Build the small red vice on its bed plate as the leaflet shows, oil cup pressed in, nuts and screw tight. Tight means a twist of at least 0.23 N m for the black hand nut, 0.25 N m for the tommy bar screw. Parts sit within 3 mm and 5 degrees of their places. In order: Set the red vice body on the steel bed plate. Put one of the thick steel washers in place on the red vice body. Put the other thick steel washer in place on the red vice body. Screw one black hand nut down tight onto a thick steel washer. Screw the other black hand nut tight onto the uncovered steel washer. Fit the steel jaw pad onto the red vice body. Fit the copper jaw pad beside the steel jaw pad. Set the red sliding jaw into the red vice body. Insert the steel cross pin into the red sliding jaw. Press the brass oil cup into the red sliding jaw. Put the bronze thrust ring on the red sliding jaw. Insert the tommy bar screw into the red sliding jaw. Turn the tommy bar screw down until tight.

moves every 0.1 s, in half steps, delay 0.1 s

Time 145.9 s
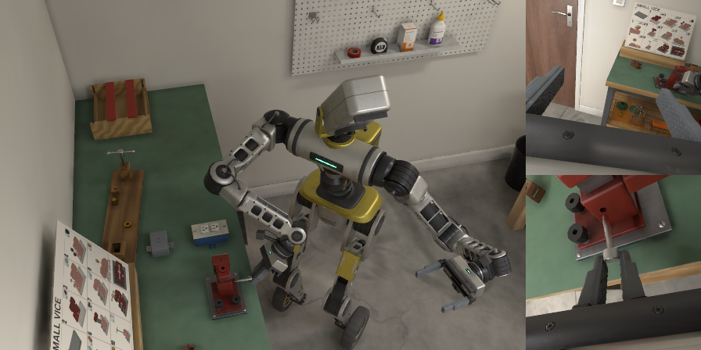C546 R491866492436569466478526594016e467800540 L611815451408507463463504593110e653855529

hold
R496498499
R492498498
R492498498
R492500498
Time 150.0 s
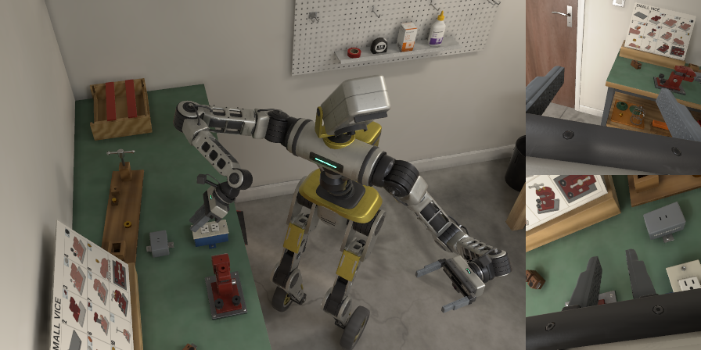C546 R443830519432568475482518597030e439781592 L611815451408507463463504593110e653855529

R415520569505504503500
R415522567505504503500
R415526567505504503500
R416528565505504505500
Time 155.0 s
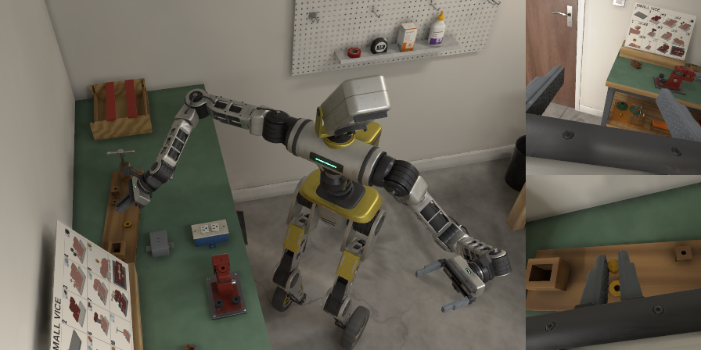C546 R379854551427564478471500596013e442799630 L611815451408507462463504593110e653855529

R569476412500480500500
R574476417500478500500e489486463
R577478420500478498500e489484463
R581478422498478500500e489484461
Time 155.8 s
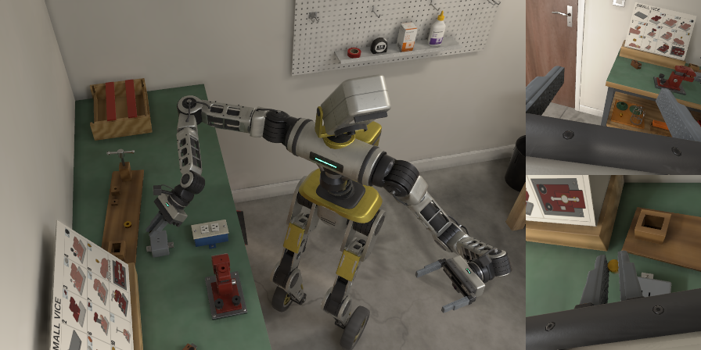C546 R415844518438564455441500581013e438794613 L611815451408507462463504593110e653855529

R602484451500478500500e494484458
R604484458500478500500e497484456
R606488462500478498500e497486454
R608490469500478498500e499486453
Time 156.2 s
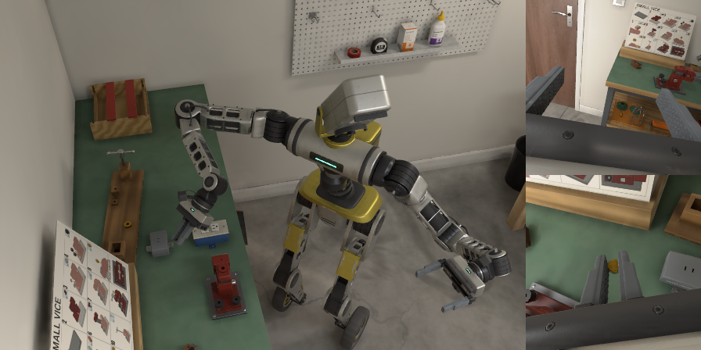C546 R435841510445564446430500571013e437792605 L611816451408507462463504593110e653855529

R611492475500478500500e503486445
R612498482500478500500e503492445
R607502487500480500500e506494440
R585512493500484500500e506498448
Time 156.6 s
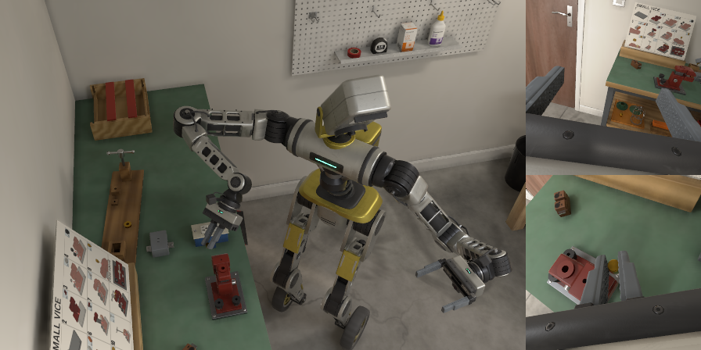C546 R460840505455564438419500559013e437789594 L611815451408507463463504593110e653855529

R558518495500488500500
R529514498
R508506500
hold
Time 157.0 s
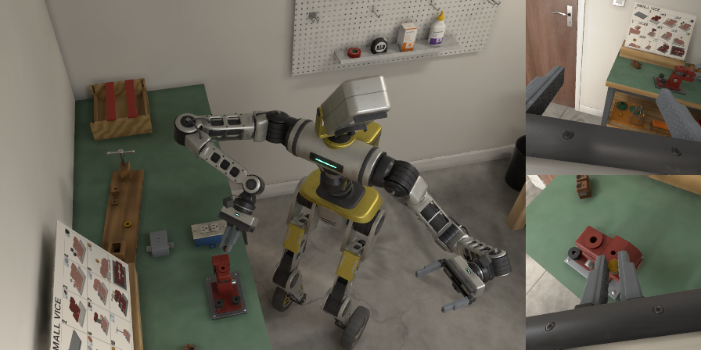C546 R470842504459564435415500553013e439790585 L611815451408507463463504593110e653855529

R500500500
R498500498
R493500486
R485502474502500500500
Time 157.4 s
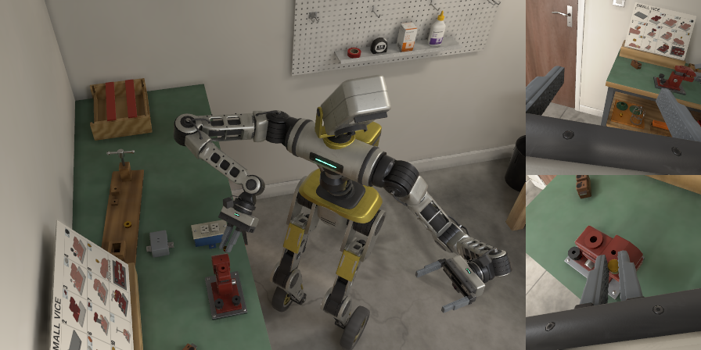C546 R470842504459564435415500553013e439790585 L611815451408507463463504593110e653855529

R484504470
R487504475
R493504486
R497506495
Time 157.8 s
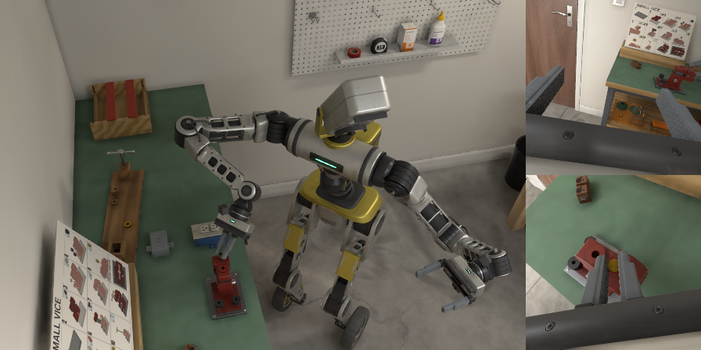C546 R467843498459565436415499553013e439790582 L611815451408507462463504593110e653855529

R500508500
R500508500
R500510500
R500510500
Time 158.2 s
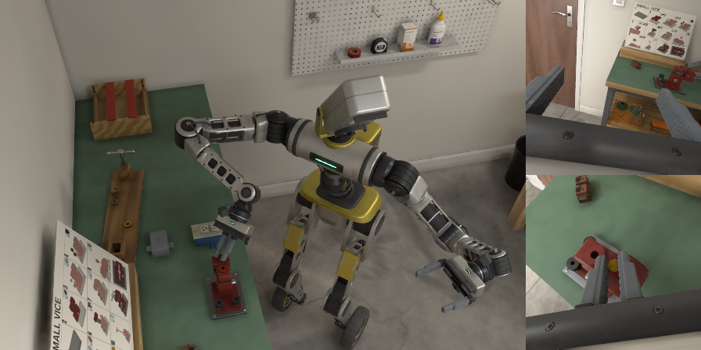C546 R467845498459565436415499553013e439791582 L611815451408507463463504593110e653855529

hold
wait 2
R498508498
R496514497
R497520495e501502494
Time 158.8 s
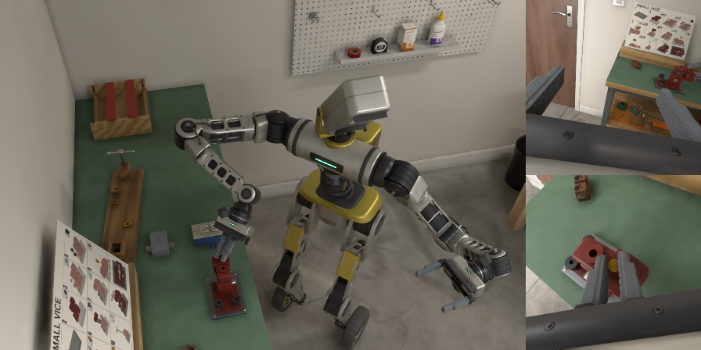C546 R467846498459564435415499553013e439792582 L611815451408507463463504593110e653855529

R495526495502500498500
R495526493
hold
hold
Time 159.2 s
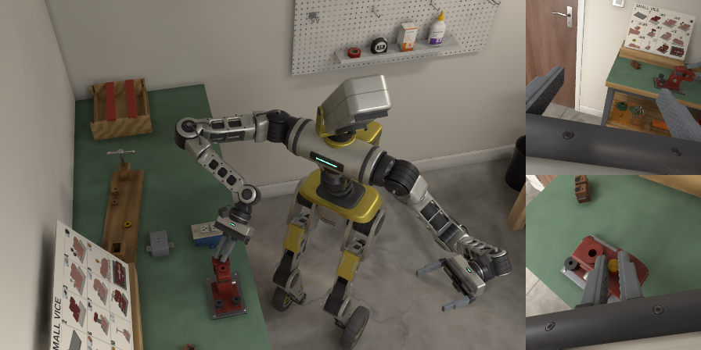C546 R467846498458563435415499553013e439792581 L612815452408507463463505593110e653855529

R497520495
R498514498
R500504498
R500496500
R502494500
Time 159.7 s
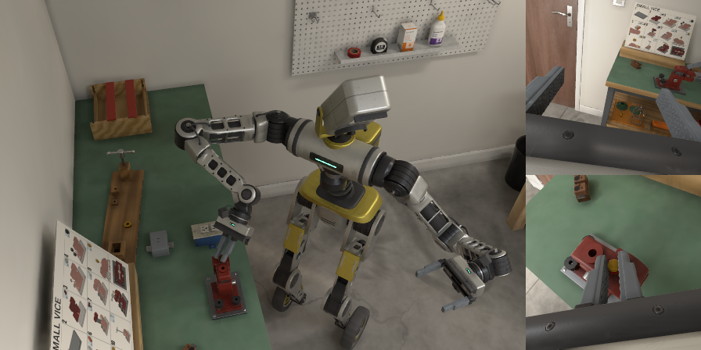C546 R467846498459564436415499553013e439792582 L611816451408507462463504593110e653855529

hold
hold
R502494500500500500525
hold
hold
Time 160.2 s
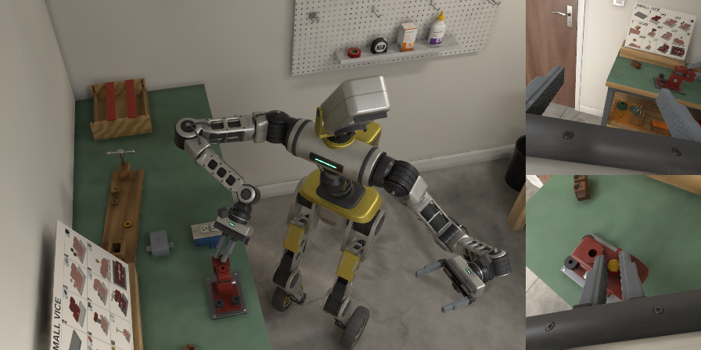C546 R467846498459565436415499553031e439791582 L611815451408507463463504593110e653855529

hold
R495490503
R491468506
R472458517500502500500
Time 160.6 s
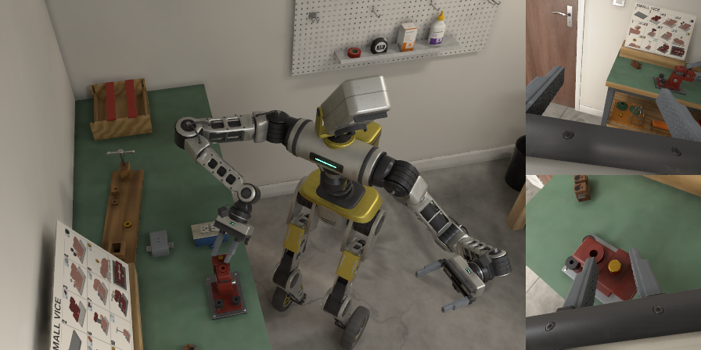C546 R467844498459565436415499553038e439790582 L611815451408507463463504593110e653855529

R445468532e489488573
R424484544500502500500e488502598
R414498552500504500500e493514607
R411510556500504500500e501524606
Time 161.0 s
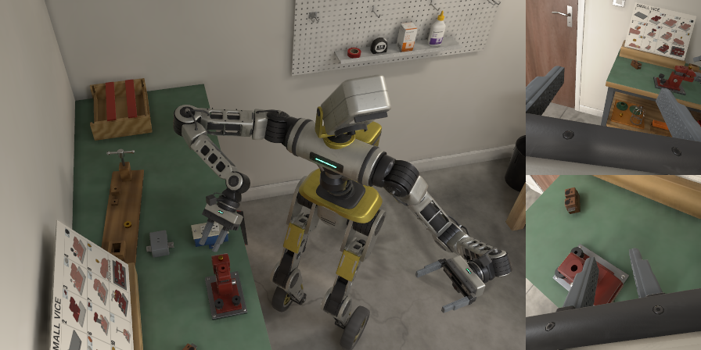C546 R456838504458565436416499554038e437789597 L611815451408507463463504593110e653855529

R411516556500504500500e508528600
R411520556500504500500e516526591
R412522554498506500500
R414524554
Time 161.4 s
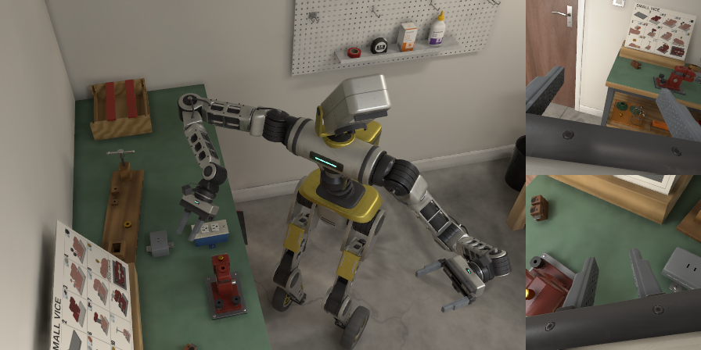C546 R434841518456565438418499557038e440796623 L611816451408507463463504593110e653855529

R415528556500504500500
R415530556500504500500
R415530556500504500500
R417532557500504500500
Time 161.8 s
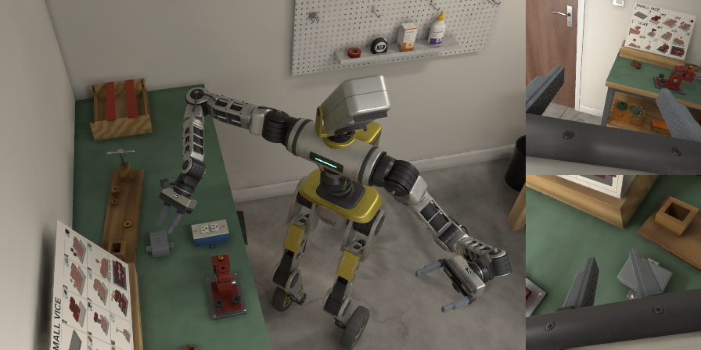C546 R415847530455565439419500559038e445800636 L611815451408507463463504593110e653855529

R419536557500504500500
R420538555500504500500
R420540555500504500500
R421544556500504500500
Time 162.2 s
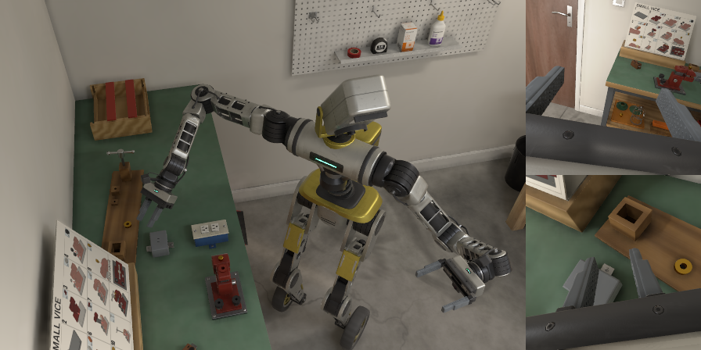C546 R399854541453565440421500561038e448801640 L611815451408507463463504593110e653855529

R426548554500504502500
R438548545500504502500
R457546530
R478532518500502500500
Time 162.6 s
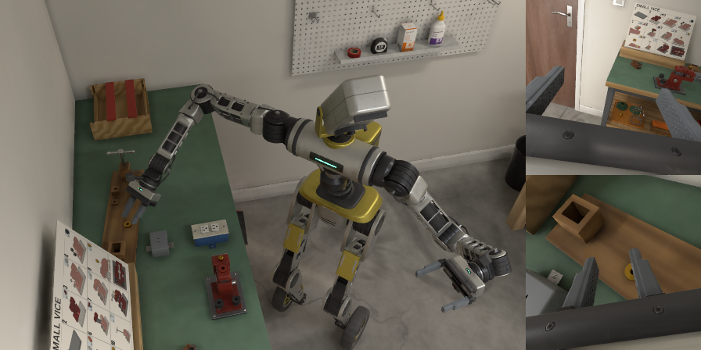C546 R382866553451564441423500564038e447801638 L611815451408507463463504593110e653855529

R493514507
R498502502
hold
hold
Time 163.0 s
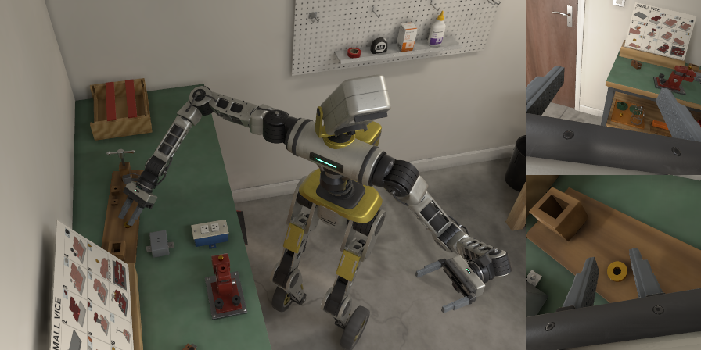C546 R380869554451564441423500564038e446801638 L611815451408507463463504593110e653855529

R500512500
R502522500
R500524500
R500520500500500498500
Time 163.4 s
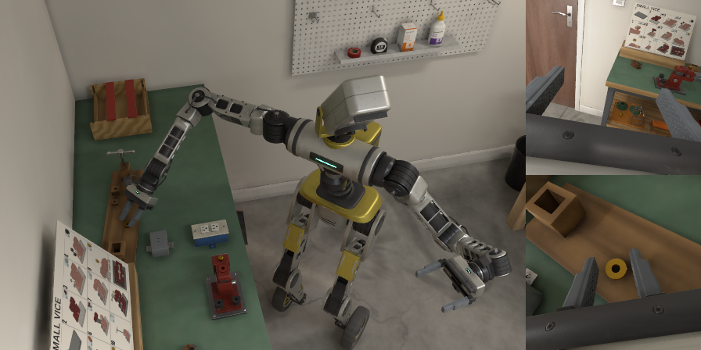C546 R380872554451564441423500564038e446802637 L611815451408507463463504593110e653855529

R500512500
hold
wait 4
R500500502
hold
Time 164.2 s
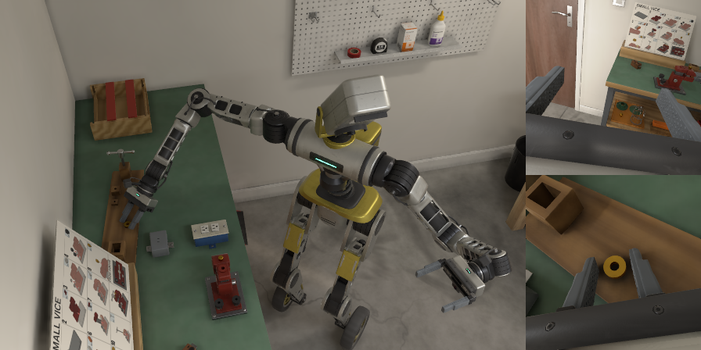C546 R380874554451565441423500564038e445802636 L611815451408507463463504593110e653855529

hold
hold
R500500500500500500462
hold
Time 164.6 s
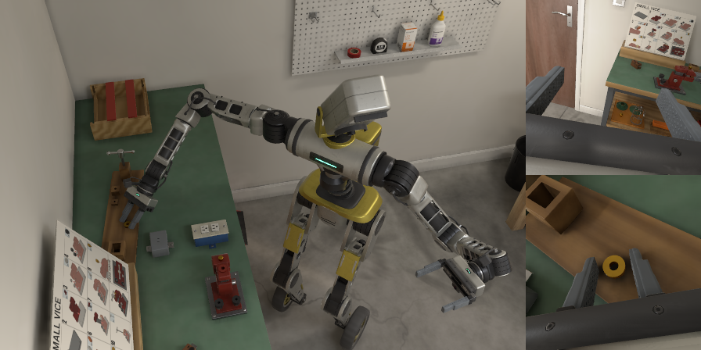C546 R380874554451565441423500564025e445802636 L611815451408507463463504593110e653855529

hold
hold
R503486496
R510460492
R527442479
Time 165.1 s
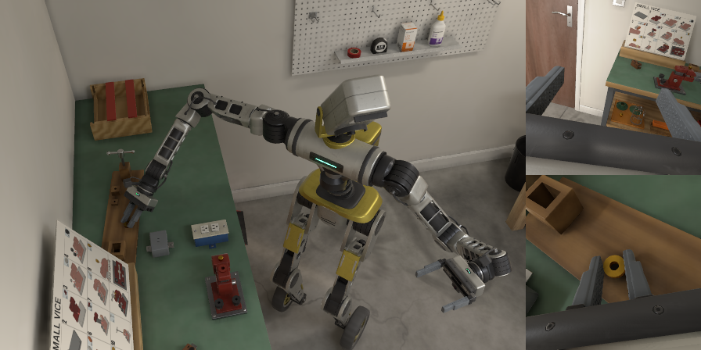C546 R381872554451565441423500564025e446801637 L611815451408507463463504593110e653855529

R550438463500498500500
R567442452500496500500
R574448446500496500500
R579456444500496500500
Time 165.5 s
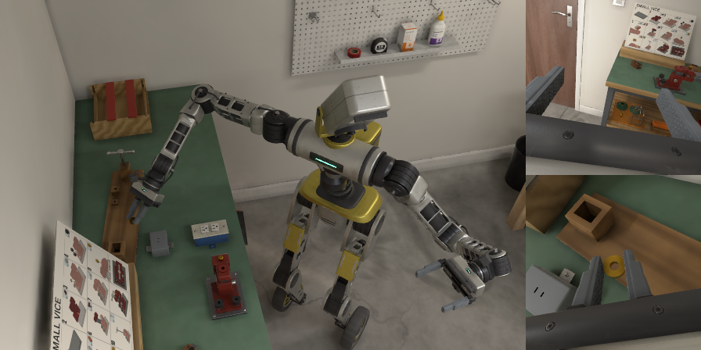C546 R392859546452565441422500563025e448801640 L611815451408507462463504593110e653855529

R581462443500496500500
R581466443502496500500
R583468443502496500500
R585470444500496500500
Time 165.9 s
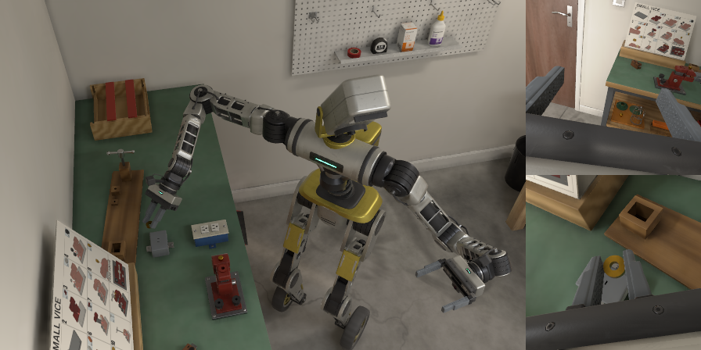C546 R408851535453565440421499561025e446800637 L611815451408507462463504593110e653855529

R585472444500494500500
R584474446e477484444 Le500500500
R586476446500496500500
R587476444500496500500
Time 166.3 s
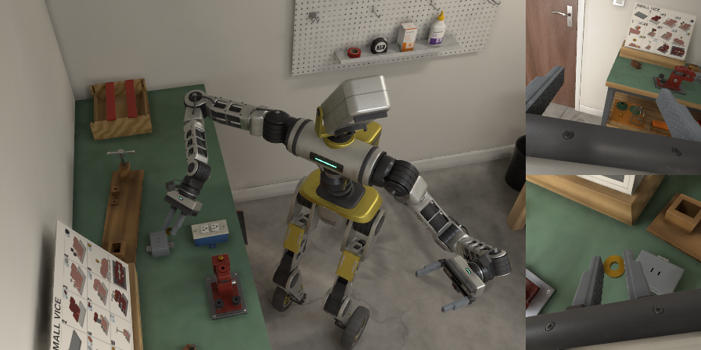C546 R429844521455565438419499558025e440797623 L611815451408507462463504593110e653855529

R588480446502496498500
R588480446500494498500
R590482447500494500500e491478404
R590486447500496500500e499478392
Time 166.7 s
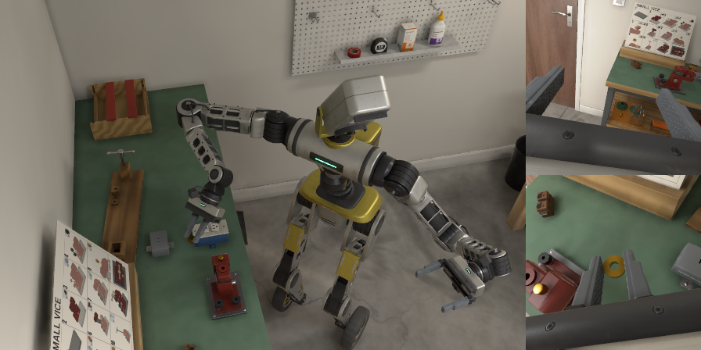C546 R446840511458566437417499555025e437795609 L611815451408507462463504593110e653855529

R590490449500496500500e508482391
R578500457e513486405
R560506467500496500500e515496427
R537510481
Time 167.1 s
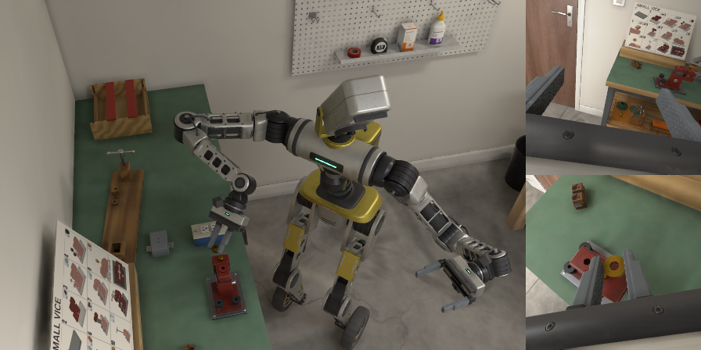C546 R467838499459565436415499553025e439791583 L611816451408507462463504593110e653855529

R514506491
hold
R500500500
hold
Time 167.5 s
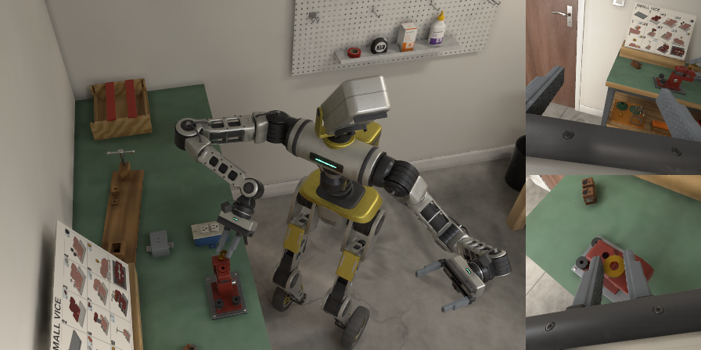C546 R470839498460566436415499552025e440791581 L611815451408507463463504593110e653855529

R498504489
R497508467
R496516458
R496524469
